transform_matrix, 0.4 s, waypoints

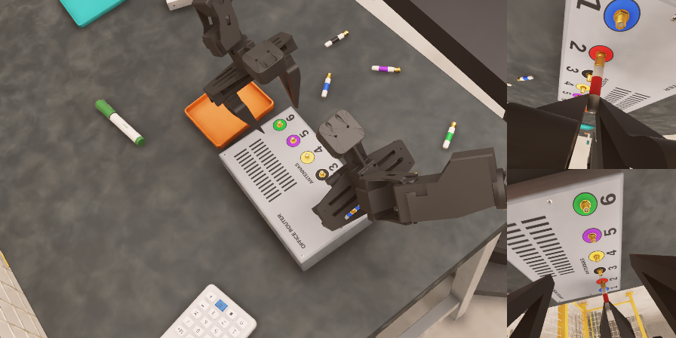R 520 -143 111, -5 52 -85, -100 -7 1, 66. L 510 -6 99, 8 -70 -71, 100 10 2, 7. Camera 708 358 916, -11 -48 -87, -83 53 -18
right matrix: 0.049 -0.998 -0.047 0.520 -0.849 -0.066 0.524 -0.143 -0.526 0.014 -0.850 0.111; gripper: 0.066
left matrix: -0.055 0.995 0.080 0.510 0.710 0.095 -0.697 -0.006 -0.702 0.018 -0.712 0.099; gripper: 0.007

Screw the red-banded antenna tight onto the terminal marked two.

right matrix: 0.050 -0.998 -0.045 0.520 -0.848 -0.067 0.525 -0.143 -0.527 0.012 -0.850 0.111; gripper: 0.065
left matrix: 0.149 0.978 -0.145 0.510 0.688 -0.208 -0.695 -0.005 -0.710 0.004 -0.704 0.099; gripper: 0.003
